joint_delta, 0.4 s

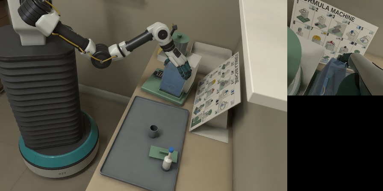R joints 49 6 77 -11 -90 45, 650 -321 958, 12 18 -98, 68 -73 -5, 96, tips 15 -18 119, 21 114 120, 4 114 120, -12 114 117, -28 106 101. Torso joints 319. Base. Camera 158 -1181 1633, 27 69 -67, 96 -27 11

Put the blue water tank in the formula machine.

R494500495501510503500t498512503i498489504m500495501r503494502l500500500 B500500500
